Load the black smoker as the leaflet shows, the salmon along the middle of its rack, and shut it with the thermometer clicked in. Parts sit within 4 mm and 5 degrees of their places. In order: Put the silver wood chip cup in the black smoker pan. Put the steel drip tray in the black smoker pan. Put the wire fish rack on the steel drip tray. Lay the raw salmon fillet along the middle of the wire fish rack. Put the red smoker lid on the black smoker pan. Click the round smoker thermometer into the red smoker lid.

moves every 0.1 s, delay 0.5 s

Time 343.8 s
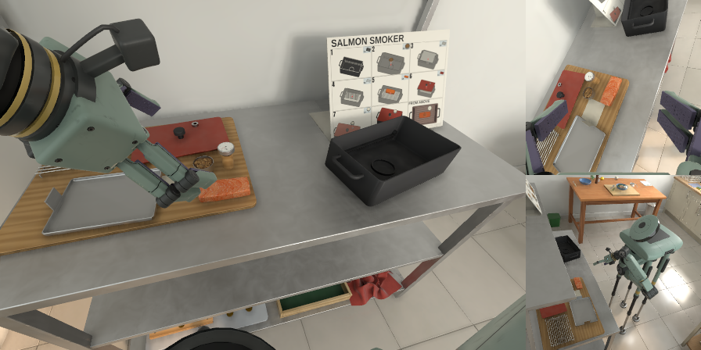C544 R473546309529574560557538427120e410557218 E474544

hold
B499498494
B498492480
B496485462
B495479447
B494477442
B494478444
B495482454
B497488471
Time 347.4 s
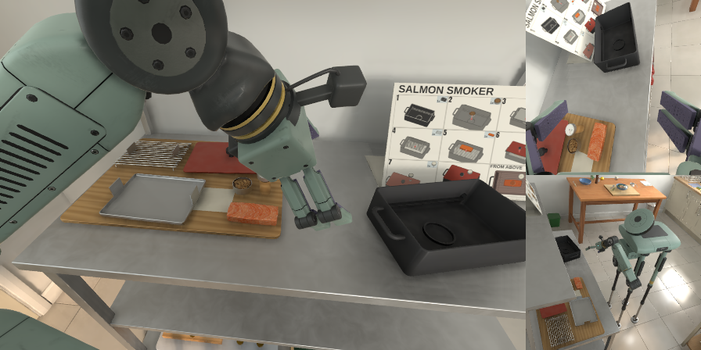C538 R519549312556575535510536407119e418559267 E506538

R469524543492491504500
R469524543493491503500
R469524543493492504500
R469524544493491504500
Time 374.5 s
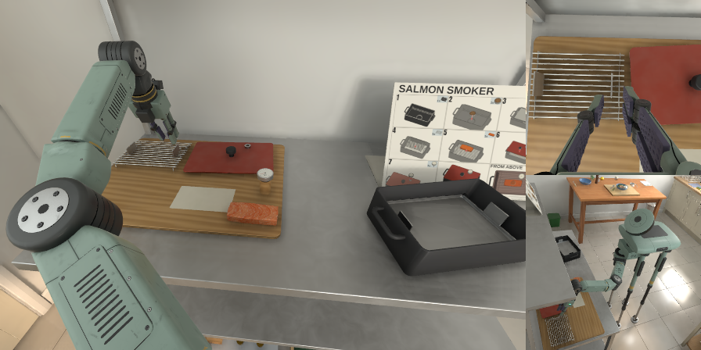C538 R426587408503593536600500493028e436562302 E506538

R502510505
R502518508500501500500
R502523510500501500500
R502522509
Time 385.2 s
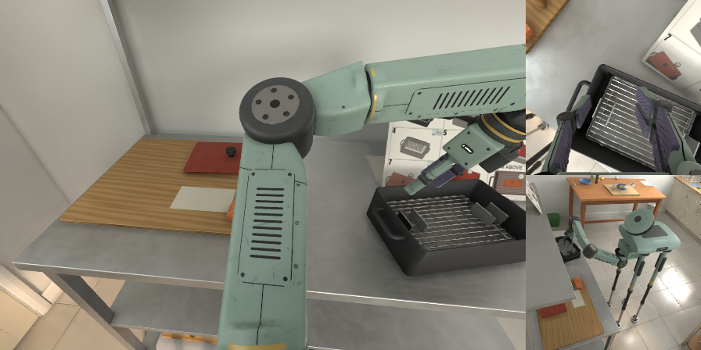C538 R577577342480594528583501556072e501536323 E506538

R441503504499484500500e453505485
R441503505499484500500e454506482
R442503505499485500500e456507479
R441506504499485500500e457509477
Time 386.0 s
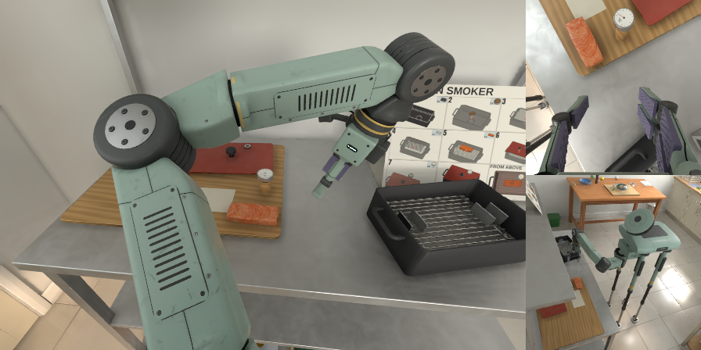C538 R528579345472595517550500586072e459540312 E506538

R478520502500489500500
R486515502500492500500
R494507501
R498502500
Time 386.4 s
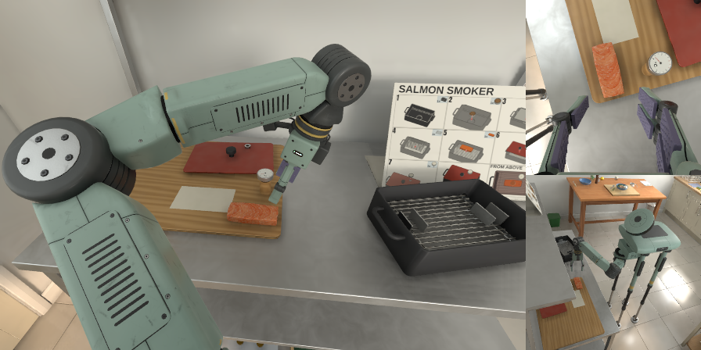C538 R506585347471595510530500595072e444541300 E506538

R500500500500500500500
hold
hold
R499505501500497500500
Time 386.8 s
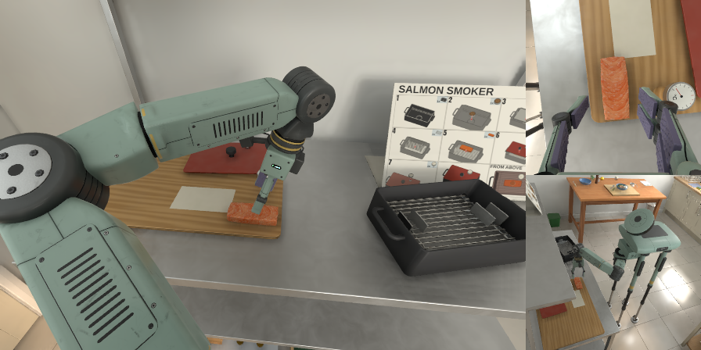C538 R499592347470595506519500598072e440544298 E506538

R498510502500495500500
R496518504500495500500
R494523504500496500500
R493523503
R494519501
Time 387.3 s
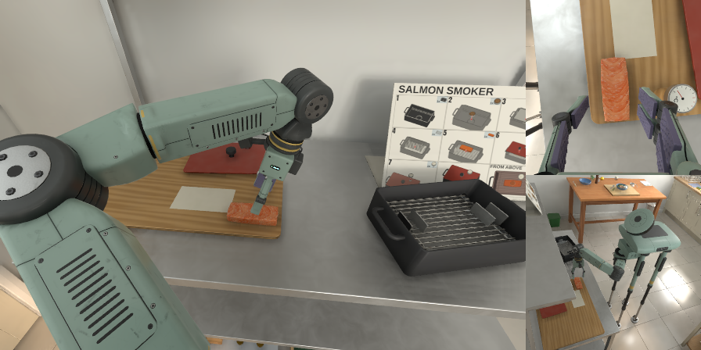C538 R499593347470595506517500598072e440544298 E506538

R496514501
R497510500
R498505500
R499502500
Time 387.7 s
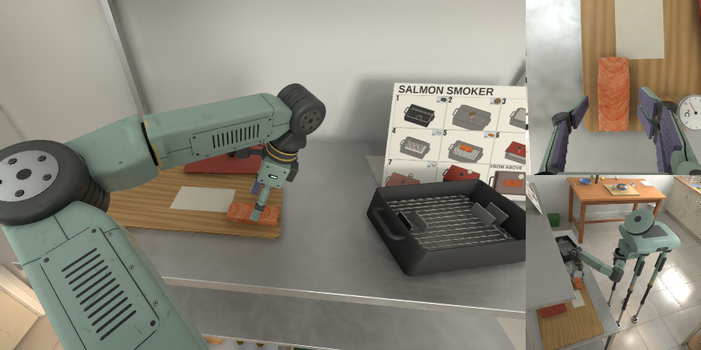C538 R496601349470595503511500599072e439547298 E506538

hold
R500500500500500500466
hold
hold
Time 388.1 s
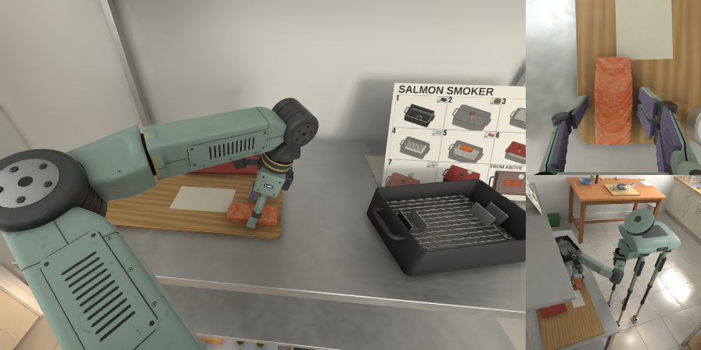C538 R495606349470595504512500599072e437549298 E506538

hold
hold
hold
hold
hold
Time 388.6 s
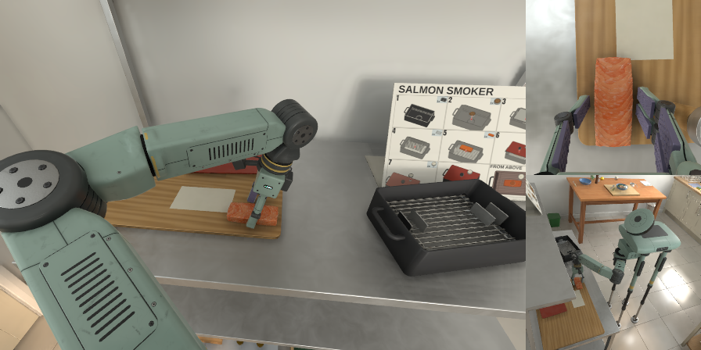C538 R495606349470595504512500599061e437549298 E506538

hold
hold
R500495500
R500487500
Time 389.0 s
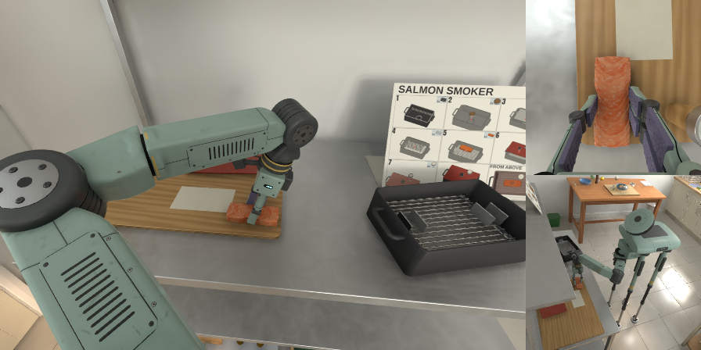C538 R495605349470595504512500599042e437549298 E506538

R500475500
R500465500e504487496
R500462500e505487497
R501466500500501501500
R502471500500503501500
R504474500500506500500
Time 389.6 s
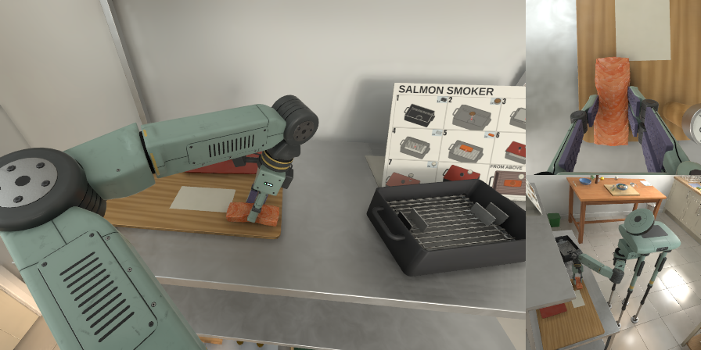C538 R495602349470595504512500599041e438547297 E506538

R507475499500511500500
R512477499500515500500
R516480499500517500500
R520484499500519500500
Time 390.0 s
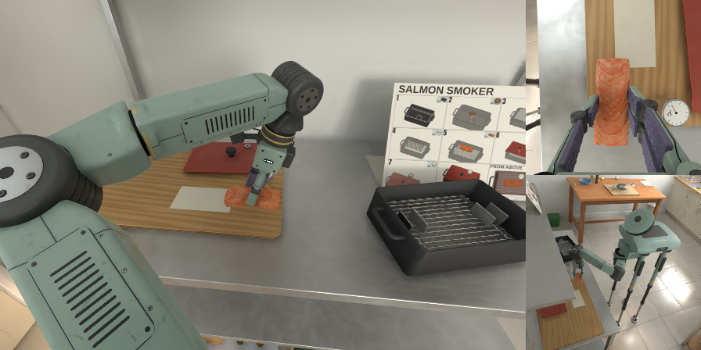C538 R495587349470595504513500599041e440541296 E506538

R523488498500520500500
R524492497500520500500
R525496497500519500500e509504512
R525499498500519500500
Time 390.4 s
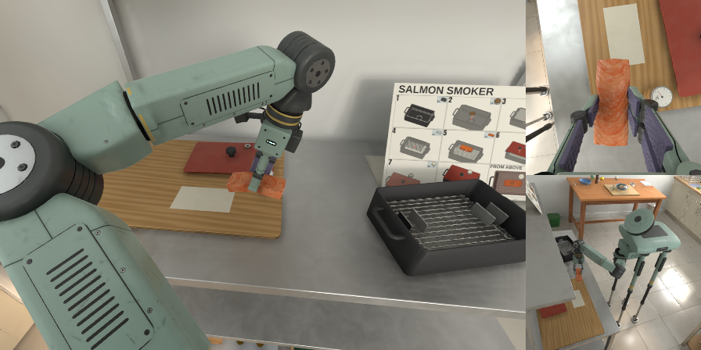C538 R499577349471595509529499596041e442538296 E506538

R526500498500520500500
R526500497500520500500
R526499497500520500500
R526500497500519500500
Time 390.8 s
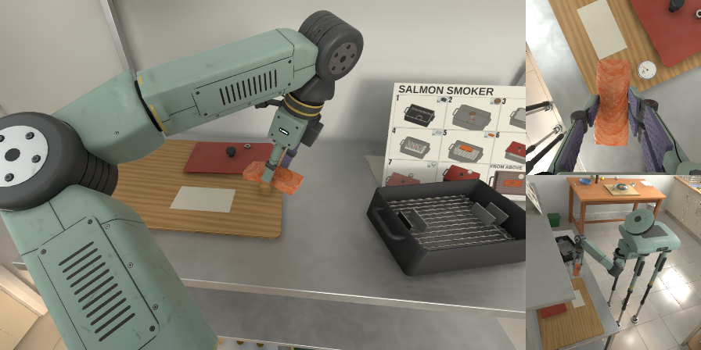C538 R508573348475595517555499583041e446538300 E506538

R526500497500519500500
R527500497500520500500
R526499497500520500500
R527500497500520499500
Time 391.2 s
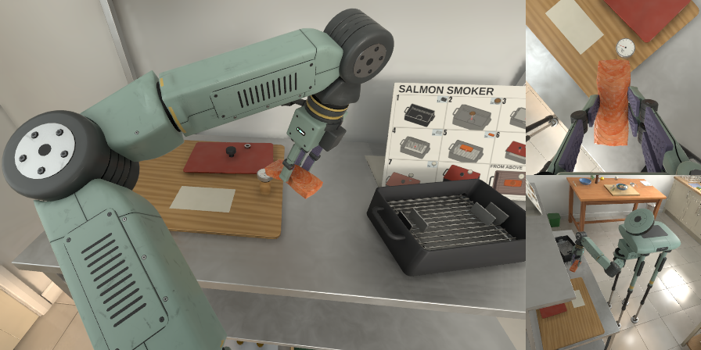C538 R519573347481595524577500564040e450540305 E506538

R526500497500520499500e512509513
R525500497500519500500
R526499497500519500500
R526499497500520500500
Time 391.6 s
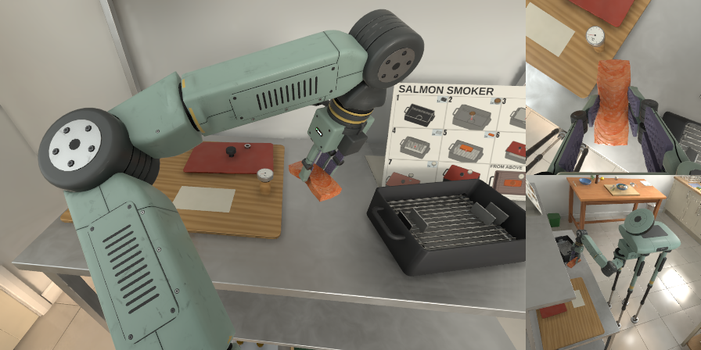C538 R530573346488595528592500540040e454541310 E506538

R526500497500520500500
R526500497500520500500
R526500497500519499500
R526499497500520499500
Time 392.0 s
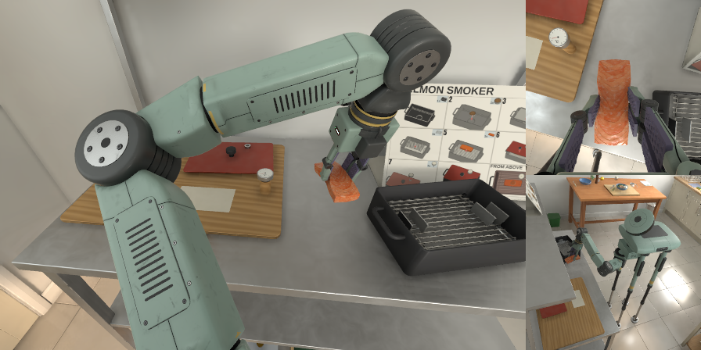C538 R541573345496595530599500513040e460544315 E506538

R526500496500520500500
R527500496500520500500
R526500497500519500500e518511512
R526499497500520499500e518510511
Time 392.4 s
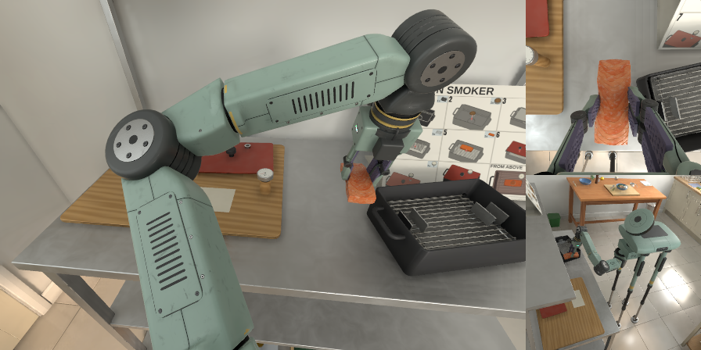C538 R552573344505595530599500484040e466546319 E506538

R526500496500520499500e517508509
R526500496500519500500
R526500496500519500500
R526499497500520500500
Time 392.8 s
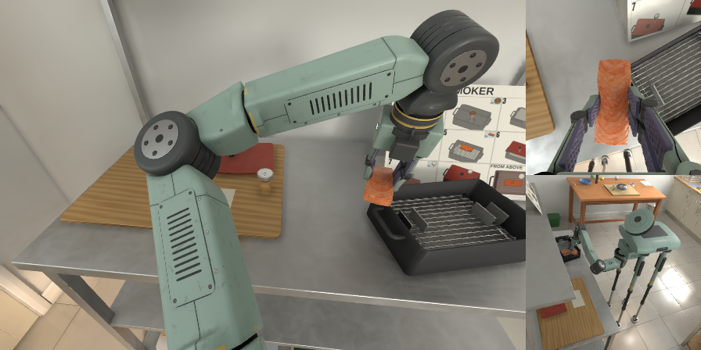C538 R563573342513595527590500457040e473549324 E506538

R526500497500520499500
R526500496500520499500
R526502496500520500500
R525503496500519500500
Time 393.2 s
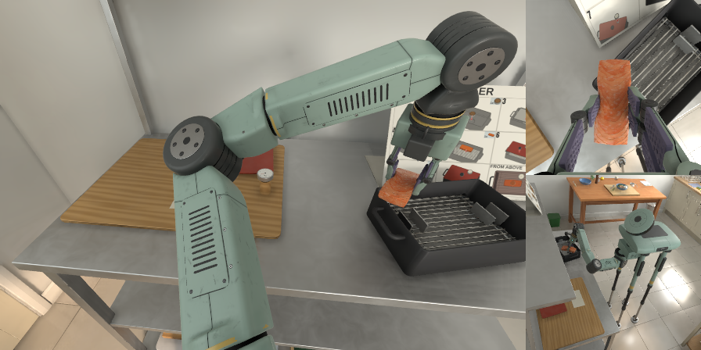C538 R574573341520595522574500433040e481552327 E506538

R525504497500519499500
R525505497500519499500
R524507497501517500500
R524507496501514500500
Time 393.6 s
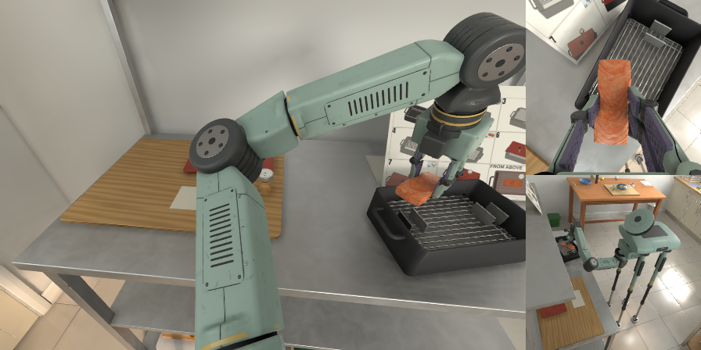C538 R585573339526595515551499414040e489554330 E506538

R520507497500510500500
R515506498500506499500
R508503499
hold
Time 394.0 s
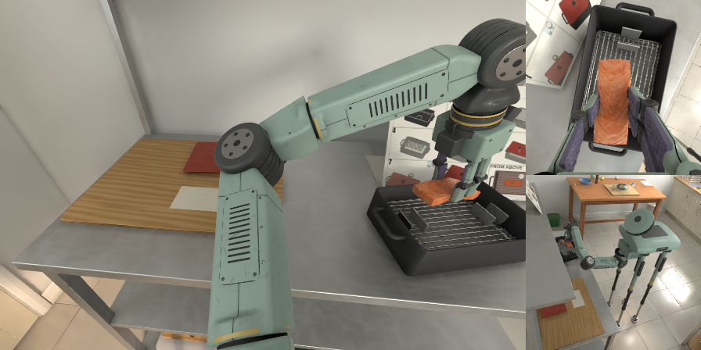C538 R596575338529595507526499404040e498557332 E506538

hold
hold
R500504500
R500510500e499508502
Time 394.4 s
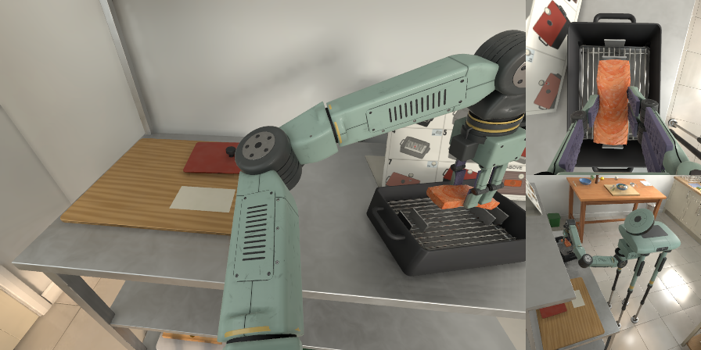C538 R603578337530595504513500401040e504559332 E506538

R499519500e497513503
R499524500e497517504
R500525500e496515503
R500523500
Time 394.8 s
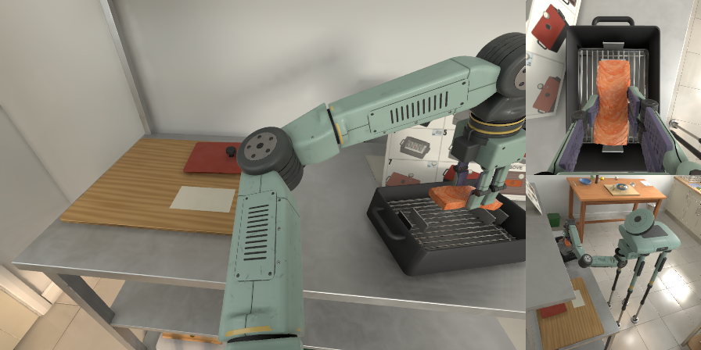C538 R604579337530595504513500401040e504559332 E506538

R499517500
R500510499
R500508499
R500507500
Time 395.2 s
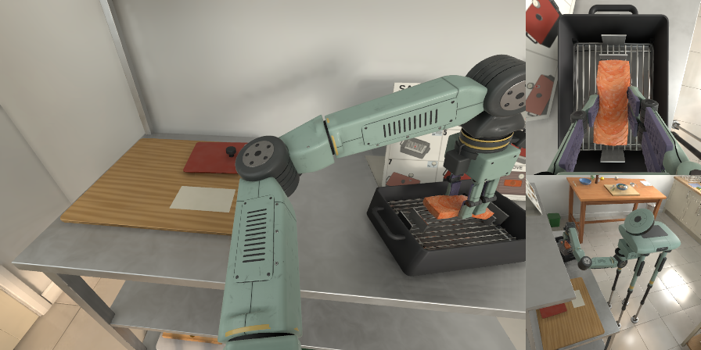C538 R604588337530595504513500401040e502565334 E506538

R500504501
hold
R500502500
hold
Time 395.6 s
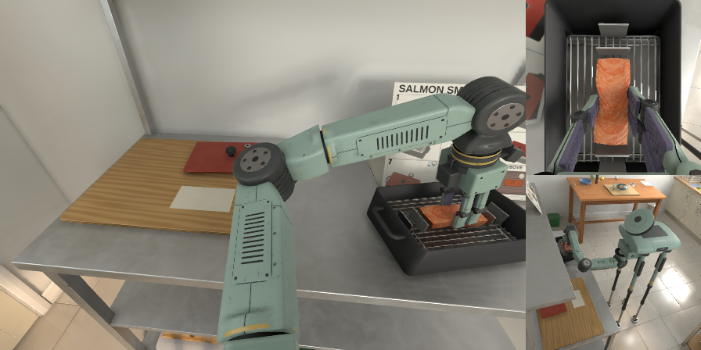C538 R604593337531595504513500401040e501568334 E506538

R500500500500500500500
hold
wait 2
R500500500
hold
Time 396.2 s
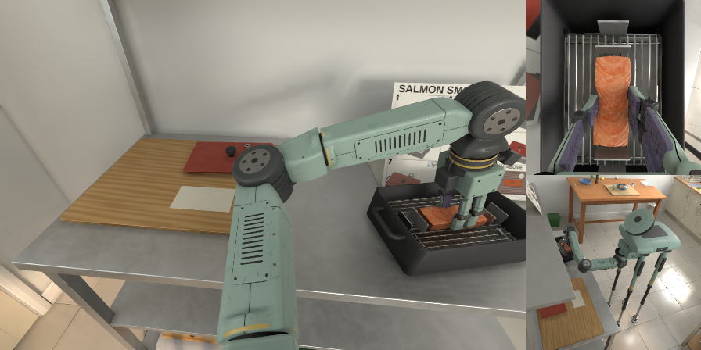C538 R603594337531595504513500401041e501568334 E506538

hold
hold
R500500500500500500525
hold
hold
R500500500
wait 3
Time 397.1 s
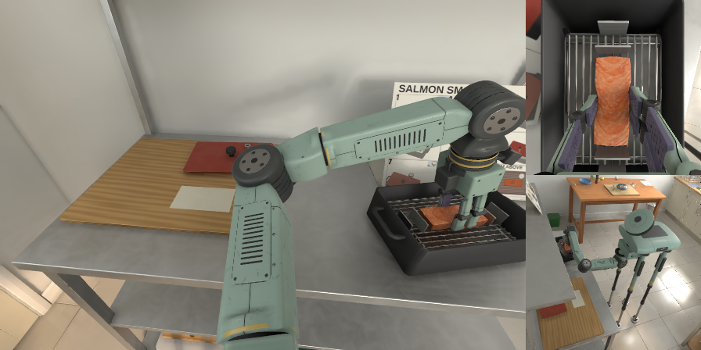C538 R603594337531595504513500401049e500568334 E506538

hold
hold
hold
hold
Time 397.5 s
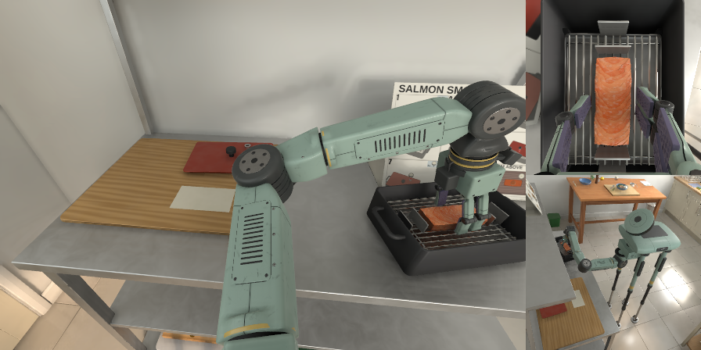C538 R603594337531595504513500401066e500568334 E506538

R501500499500500501500
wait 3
R500495500
R500489500
R500479500
R499471500
R494466503500498500500
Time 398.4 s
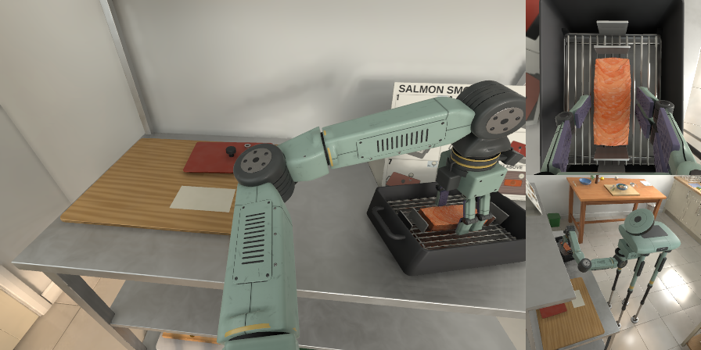C538 R604594337530595504513500401066e501568334 E506538

R485466508500495500492
R472476515500492500500
R460486521501490500500
R454496524501490499500e462506498
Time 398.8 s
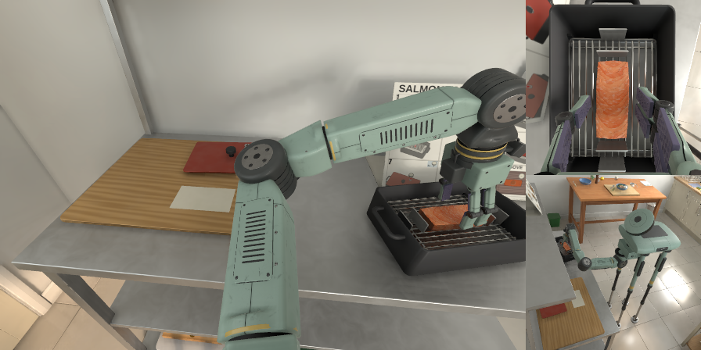C538 R604586337530595504513500401066e502563333 E506538

R452500525500490499500e455500493
R450502527500489500500e451494488
R451502526500489500500e456496487
R451502526500490500500e460504488
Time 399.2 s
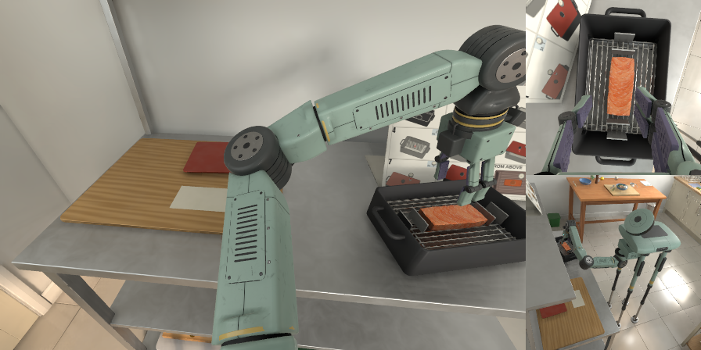C538 R593575343530595507524500403058e494558332 E506538

R451503526500490500500e464506488
R451502526501489500500e466507487
R450501526501489500500
R450501526501489500500
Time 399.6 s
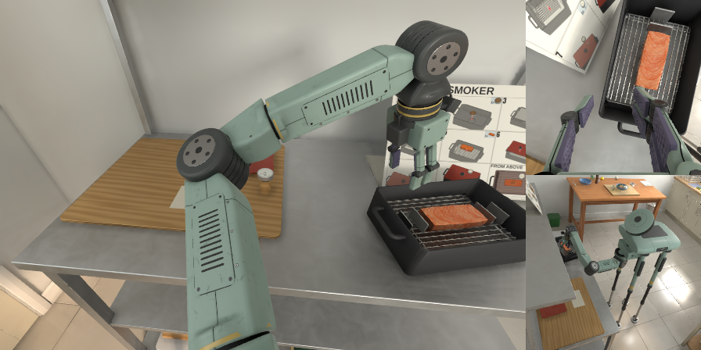C538 R572575353530595513538500408058e475558328 E506538

R451502526500489500500
R452502525500490500500
R451502525501490500500
R450501526501489500500
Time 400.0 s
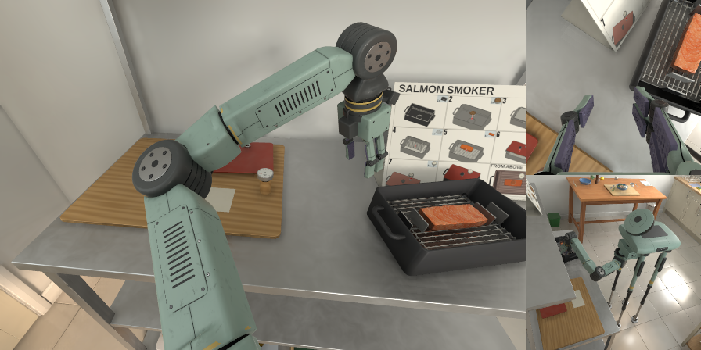C538 R551576364528594518552501414058e461561322 E506538

R450502526500489500500
R451502526500489500500e485506489
R450502526501489500500
R450501526501489500500
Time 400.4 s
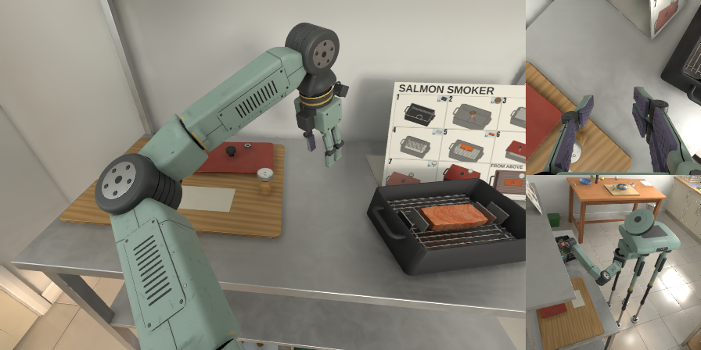C538 R531577374526594522564501423058e450563316 E506538

R450501526501489500500
R451501525501490500500
R451503526501490500500
R452506527501489500500
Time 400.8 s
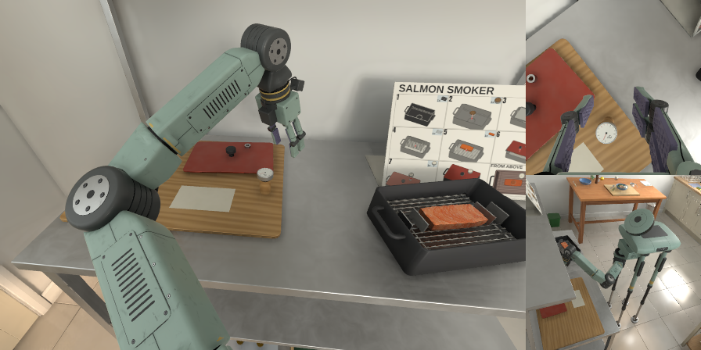C538 R510578385523594526575500434058e443565311 E506538

R455511528501489500500
R465517526501489500500
R475521522501490500500
R485518516501493500500
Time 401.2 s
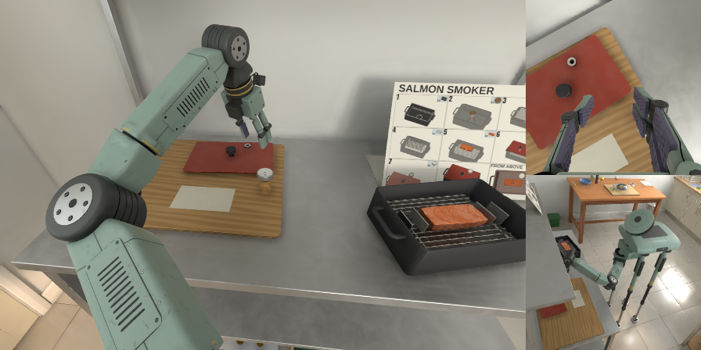C538 R489578395519594530584500446058e440565308 E506538

R492512510501495500500
R497506505
hold
hold
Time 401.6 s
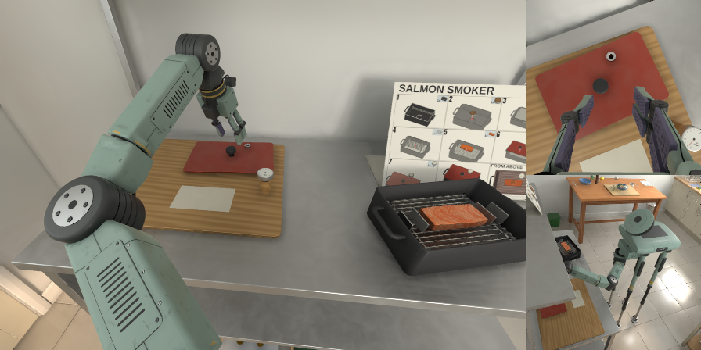C538 R473585406515593533591500459058e440567308 E506538

hold
R501505502
R502510504
R503518507
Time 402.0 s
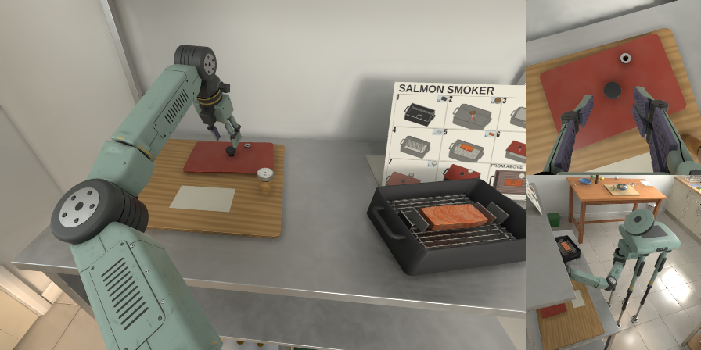C538 R471588408514593534593500464058e440568308 E506538

R503523509
R503524508
R503518506
R503513505
R502510504
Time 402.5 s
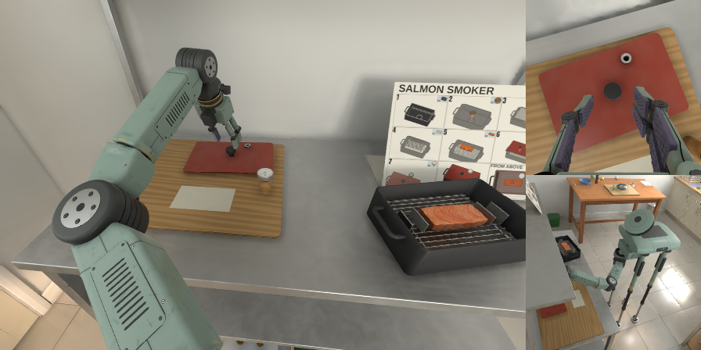C538 R471591410514593534593500464058e440570309 E506538

R501506502
Re500506500
hold
R500500500500499500462
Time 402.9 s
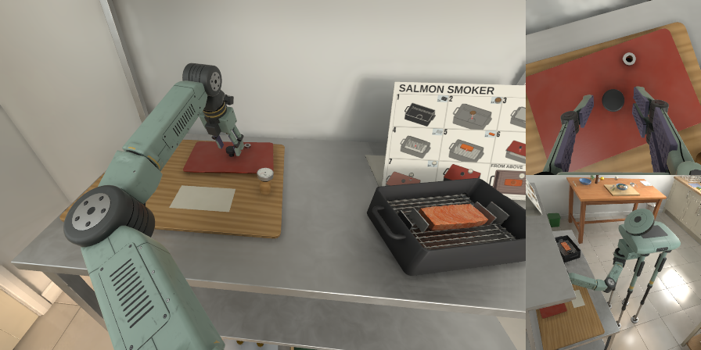C538 R473599413514593534593500464058e441574310 E506538

hold
hold
hold
hold
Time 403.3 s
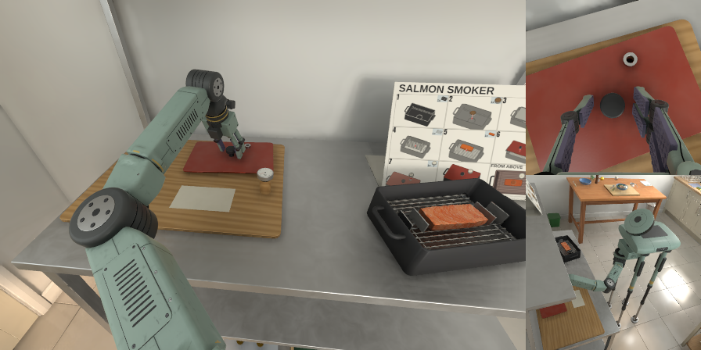C538 R473602413514593534593500464058e441576311 E506538

hold
hold
hold
hold
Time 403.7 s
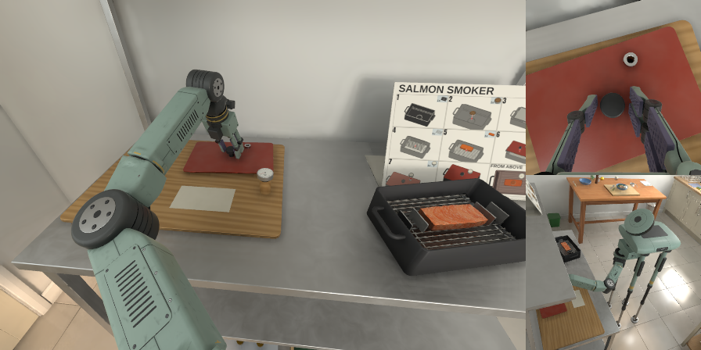C538 R473602413513593534593500464038e441576311 E506538

hold
R500494500
R500486500
R500472500
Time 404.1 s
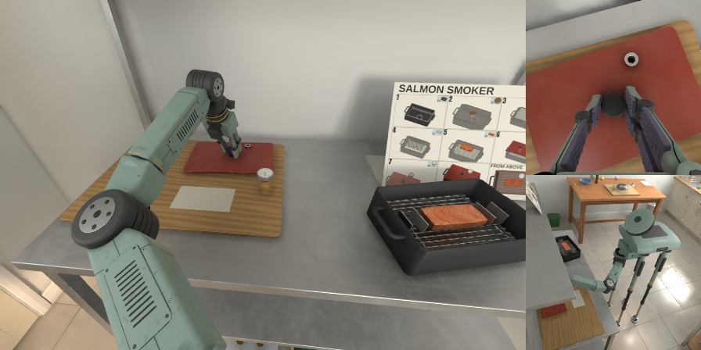C538 R473602413513593534593500464033e441576311 E506538

R501460499
R504449496
R510446492
R520453484501499500500
R531466476501498500500
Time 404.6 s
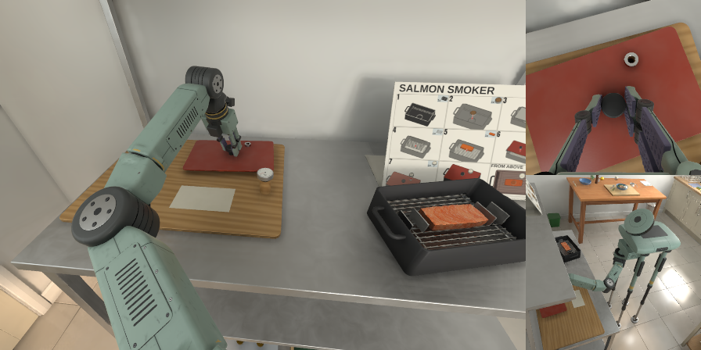C538 R473597413513593534593499464033e443573311 E506538

R539482470
R544492467500499500500
R544498466499499500500
R545499466499499500500
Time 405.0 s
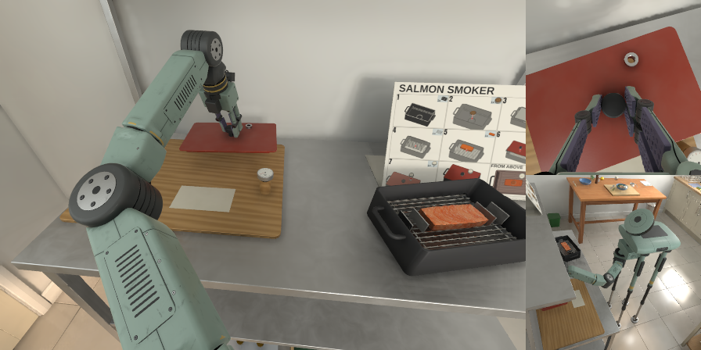C538 R477577410513593534594500465033e446561312 E506538

R546498466500499499500e503501503
R546498467500499499500
R547499468
R548499468499499500500
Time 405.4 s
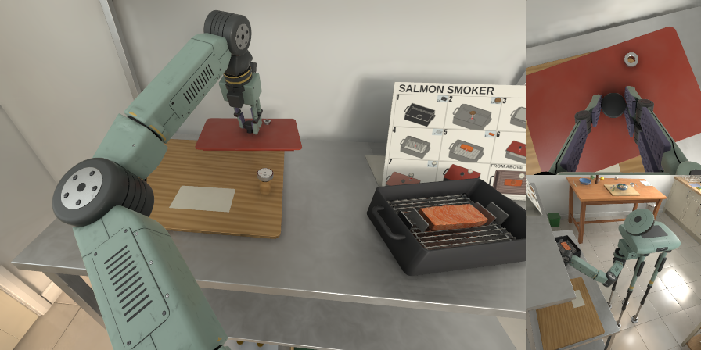C538 R494573397512593535595501468033e444559310 E506538

R547498469
R548498469500499500500
R548498470500499500500
R548499471500499500500
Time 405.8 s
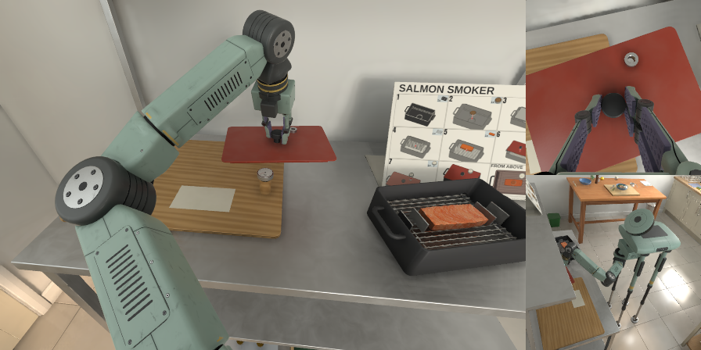C538 R514573384511593535595500470033e446558311 E506538

R550498471500499499500e529490514
R549498472500499499500
R548498473500499500500
R549498474500499500500
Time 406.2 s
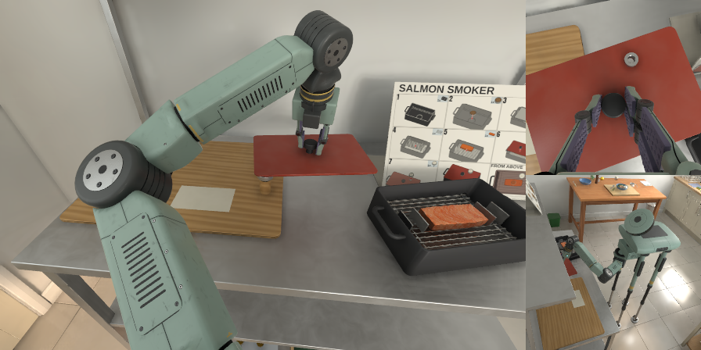C538 R534573371510593535596500472033e453553315 E506538

R551498474500499500500
R550498475500499499500
R550498475501499499500e545489507
R550497475501499499500
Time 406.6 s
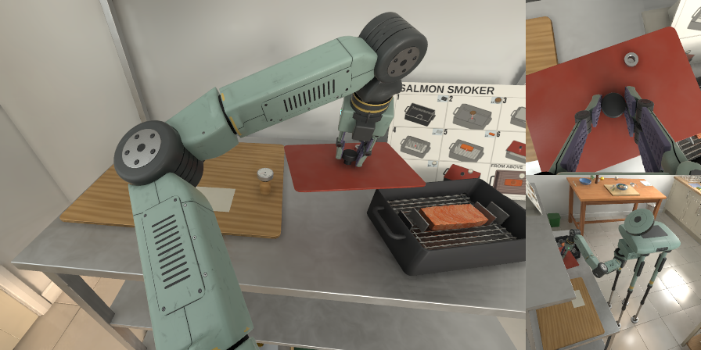C538 R555573360509593535597500474033e467548321 E506538

R552499476500499500500
R549502477500499500500
R544505479500499499500
R536506483501499499500
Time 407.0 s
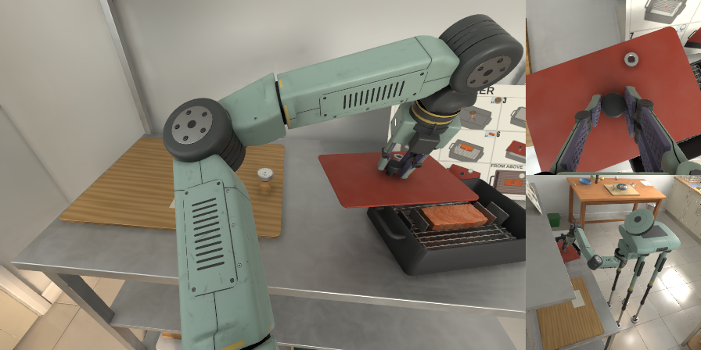C538 R576573350509593536597500476033e484543324 E506538

R525505489
R516504493
R507501496
hold
